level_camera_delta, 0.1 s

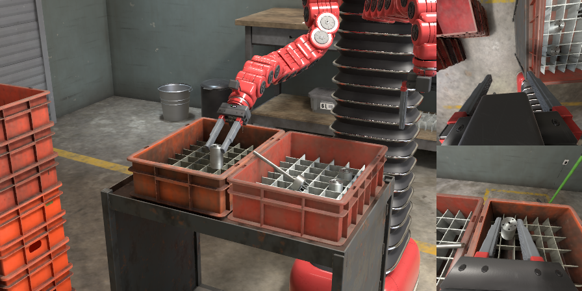R -15 546 1425, -42 52 -75, -87 0 49, 35. L 493 476 1354, 0 100 0, -87 0 49, 80. Camera 1493, -1 36 93, 100 2 0

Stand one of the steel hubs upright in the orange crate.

R498515503499501501485 L501500500500500500500
